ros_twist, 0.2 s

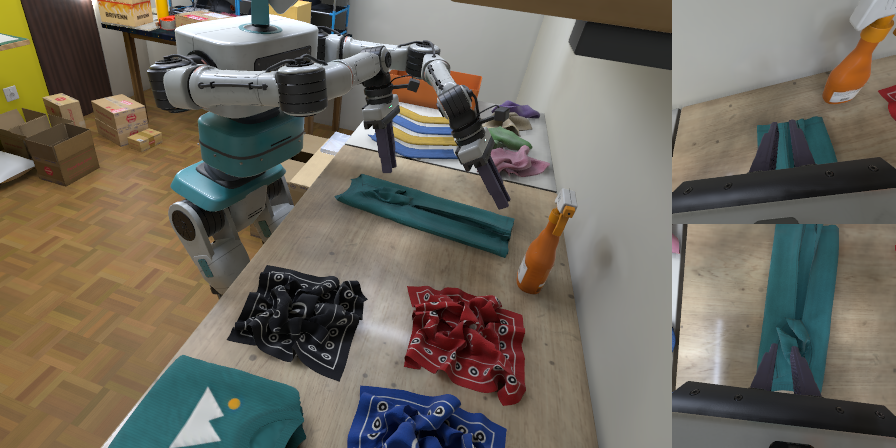R 404 114 950, 30 4 -95, 16 -99 0, 24. L 691 149 952, 63 11 -77, 16 -99 0, 20. Base. Camera 820 -808 1466, -42 70 -58, 82 57 9

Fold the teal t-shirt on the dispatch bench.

right_twist: {linear: {x: 0.068, y: 0.035, z: -0.044}, angular: {x: -0.01, y: 0.04, z: 0.04}}
right_gripper: {position: 0.027}
left_twist: {linear: {x: 0.000, y: 0.000, z: 0.000}, angular: {x: 0.00, y: 0.00, z: 0.00}}
left_gripper: {position: 0.020}
cmd_vel: {linear: {x: 0.000, y: 0.000}, angular: {z: 0.00}}
